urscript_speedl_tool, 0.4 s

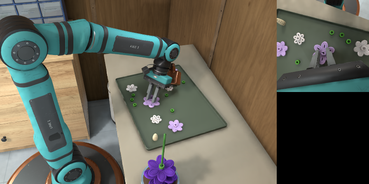R 53 754 783, -27 91 -33, -76 1 65, 21. Camera 785, 0 67 74, 100 1 0

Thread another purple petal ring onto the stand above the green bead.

speedl(in_tool([-0.001, -0.001, 0.001, -0.02, -0.01, -0.01]), a=5)
rq_move(214)
